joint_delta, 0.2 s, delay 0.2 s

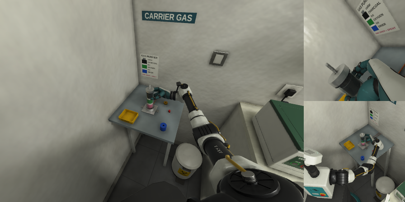R joints 39 32 59 102 -66 8, 625 -286 132, 8 98 -18, 100 -8 0, 48, tips 15 14 124, 23 78 125, 6 78 125, -9 40 64, -21 39 57. Torso joints 360. Base. Head -25 40. Camera 83 -40 618, 67 -32 -67, -42 -91 1

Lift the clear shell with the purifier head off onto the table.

R493526607479511611485t501519497i499490499m500489498r499500495l501500497 E501500
